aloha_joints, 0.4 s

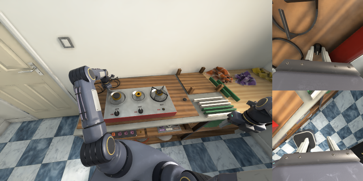R joints -8 12 -37 101 -12 61 -13, 384 -409 1025, 0 0 -100, -17 -99 0, 64. L joints 27 49 -5 66 -16 56 -50, 527 483 855, 0 0 -100, -46 -89 0, 26. Torso joints 535. Base. Head 19 48. Camera 47 26 1546, 63 22 -75, 33 -95 0
[0.471, 0.851, -0.094, 1.160, -0.277, 0.970, -0.865, 0.24, -0.141, 0.206, -0.639, 1.756, -0.211, 1.062, -0.222, 0.58, 0.535, 0.000, 0.000, 0.000, 0.332, 0.845]

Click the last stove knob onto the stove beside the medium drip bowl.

[0.471, 0.846, -0.094, 1.171, -0.278, 0.957, -0.864, 0.00, -0.141, 0.206, -0.639, 1.756, -0.211, 1.062, -0.223, 0.58, 0.535, 0.000, 0.000, 0.000, 0.330, 0.845]
